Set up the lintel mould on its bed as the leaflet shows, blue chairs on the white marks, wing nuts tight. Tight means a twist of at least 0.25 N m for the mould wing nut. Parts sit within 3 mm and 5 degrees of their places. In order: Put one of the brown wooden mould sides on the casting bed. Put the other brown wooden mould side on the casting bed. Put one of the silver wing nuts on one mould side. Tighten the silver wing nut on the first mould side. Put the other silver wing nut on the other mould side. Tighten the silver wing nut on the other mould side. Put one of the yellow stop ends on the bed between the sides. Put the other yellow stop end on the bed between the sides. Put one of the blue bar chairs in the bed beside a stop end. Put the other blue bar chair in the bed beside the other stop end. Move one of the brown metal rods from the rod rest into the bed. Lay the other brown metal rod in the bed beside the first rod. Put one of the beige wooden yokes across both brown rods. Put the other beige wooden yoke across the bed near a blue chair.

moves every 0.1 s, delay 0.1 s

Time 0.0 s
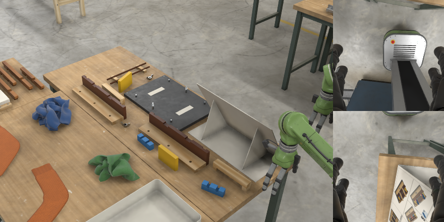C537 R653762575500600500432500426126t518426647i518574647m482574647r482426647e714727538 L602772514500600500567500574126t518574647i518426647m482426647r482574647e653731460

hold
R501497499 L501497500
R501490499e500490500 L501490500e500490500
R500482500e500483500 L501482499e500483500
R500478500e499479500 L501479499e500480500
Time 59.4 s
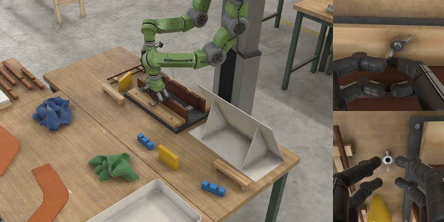C537 R478801752500600500565500424019t519483647i518517647m482518646r482483646e544742793 L490803675510599509435499576000t500503648i518489608m482489608r482512608e558744692

L473500485t500496499
L474496497
L486490506t500498499
L497489509
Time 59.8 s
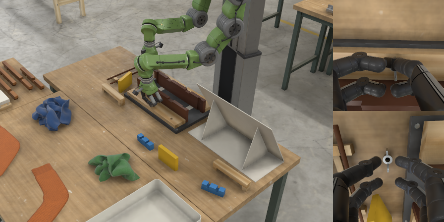C537 R478802752500600500565500424019t519483647i518517647m482518646r482483646e544742793 L481801670510599509435500576000t500497645i518489608m482489608r482511608e548741688

L501493507t500503501
L501496503
hold
hold
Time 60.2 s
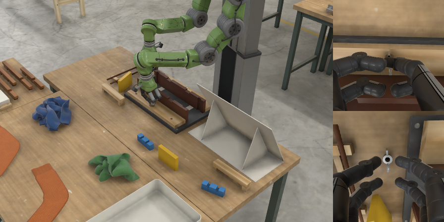C537 R478801752500600500565500424019t519483647i518517647m482518646r482483646e544742793 L481799672510599509435500576000t500499646i518489608m482489608r482511608e548741689

Lt501504502i500499504m500499504r500500504
Lt505522507i500490521m500491521r500509521
Lt511547508i500467537m500467537r500533537
Lt516566502i500450534m500450534r500550534
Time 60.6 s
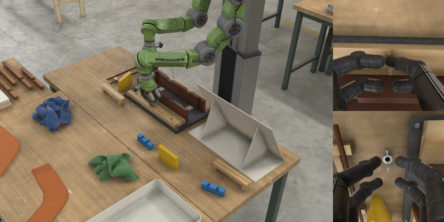C537 R478801752500600500565500424019t519483647i518517647m482518646r482483646e544742793 L481799671510599509435500576006t502507649i518485621m482485621r482515621e548741689

Lt514555494i500447517m500447517r500553517
Lt508532492i500466503m500466503r500534503
Lt504513495i500483498m500483498r500516498
hold
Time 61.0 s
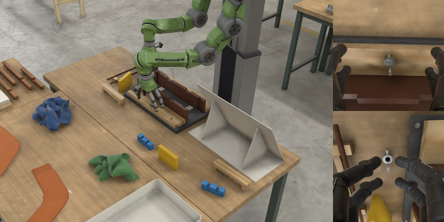C537 R478801752500600500565500424019t519483647i518517647m482518646r482483646e544742793 L481800672510599509435500576126t518573647i518428647m482428647r482572647e548741689

hold
Lt500497500i500502500m500502500r500497500
Lt500483505i500514504m500514504r500486504
Lt500478506i500514504m500514504r500486504
Lt500478506i500514504m500514504r500486504
